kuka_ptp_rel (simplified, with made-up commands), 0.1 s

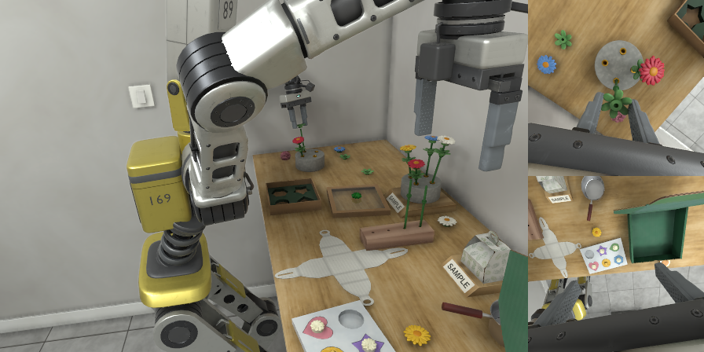R joints 1 141 6 69 139 -111 -9, 323 -461 1243, 0 0 -100, 0 -100 0, 110. L joints 104 78 -95 71 -78 96 -78, 424 522 959, 7 -20 -98, -95 -31 0, 37. Torso joints 347. Base. Camera 26 -832 1418, 16 89 -43, 97 -21 -9

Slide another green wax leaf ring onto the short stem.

L: PTP_REL {A1 -0.30, A2 0.09, A3 -0.12, A4 0.28, A5 0.08, A6 -0.45, A7 0.10}
L: GRIP(36.0)
